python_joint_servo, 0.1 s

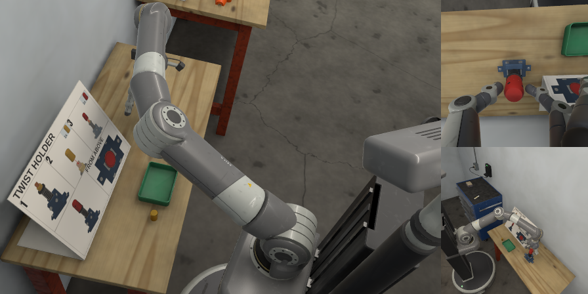R joints -4 64 -79 71 28 108 163, 615 -357 968, 0 0 -100, -13 99 0, 45, tips 0 -35 176, 30 125 157, 0 33 178, -30 124 157. Torso joints 685. Base. Camera 172 522 1917, 12 -63 -77, -92 -37 15
arm.servo_j([-0.064, 1.121, -1.384, 1.235, 0.481, 1.888, 2.852])
arm.gripper.move(0.045)
arm.move_thumb(0.000, -0.035, 0.176)
arm.move_index(0.030, 0.125, 0.157)
arm.move_middle(0.000, 0.033, 0.178)
arm.move_ring(-0.030, 0.124, 0.157)
torso.move(0.685)
base.move(0.000, 0.000, 0.000)

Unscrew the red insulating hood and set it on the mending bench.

arm.servo_j([-0.062, 1.121, -1.383, 1.234, 0.479, 1.890, 2.854])
arm.move_thumb(0.000, -0.036, 0.176)
arm.move_index(0.030, 0.124, 0.157)
